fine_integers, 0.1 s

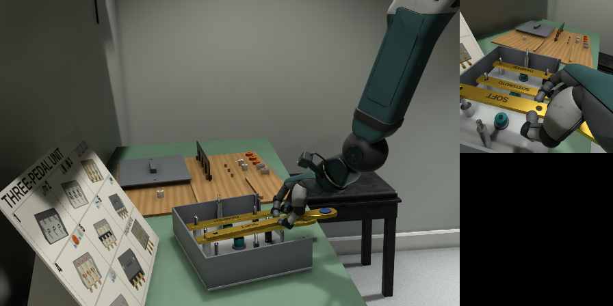R 542 335 857, 4 54 -84, 100 -7 0, 9, tips 18 30 107, 19 62 108, 6 45 63. Base. Camera -330 666 1261, 93 -26 -27, -28 -96 -4
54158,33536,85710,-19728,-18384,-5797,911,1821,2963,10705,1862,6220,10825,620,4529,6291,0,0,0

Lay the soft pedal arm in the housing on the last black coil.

54091,33572,85527,-19705,-18439,-5719,0,1806,3717,10273,1990,5205,10311,624,4451,6293,-2,0,1
